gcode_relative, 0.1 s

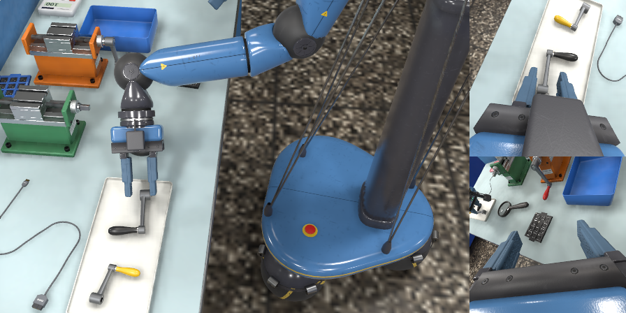R 440 -19 945, 55 61 -57, 56 -78 -29, 94. L 438 512 853, -21 68 -71, 96 29 -1, 36. Base. Camera 141 1072 1672, 13 -64 -76, -98 -22 2

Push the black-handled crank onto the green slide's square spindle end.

T2 G91 G1 X-1.3 Y4.4 Z-7.5 A0.0 B0.0 C0.0 S22.1
